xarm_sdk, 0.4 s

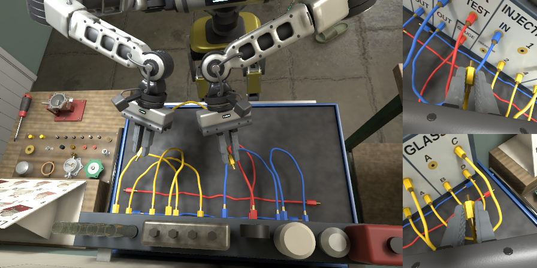R 526 -241 175, 65 -36 -66, -49 -87 0, 15. L 561 -25 173, 73 8 -68, 24 -96 15, 15. Base. Camera 735 -30 748, -38 -10 -92, 4 99 -12
right.set_servo_cartesian([525.8, -241.4, 175.4, 179.9, -48.4, -29.0])
right.set_gripper_position(112)
left.set_servo_cartesian([561.2, -24.9, 173.4, 167.6, -46.0, 23.1])
left.set_gripper_position(113)
base.move(0.0, 0.0, 0.0)

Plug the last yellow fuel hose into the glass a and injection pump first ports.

right.set_servo_cartesian([601.2, -241.4, 155.0, 180.1, -48.4, -7.0])
right.set_gripper_position(0)
left.set_servo_cartesian([615.9, -101.6, 152.8, 162.5, -46.8, 9.1])
left.set_gripper_position(0)
base.move(0.2, 0.0, 0.0)
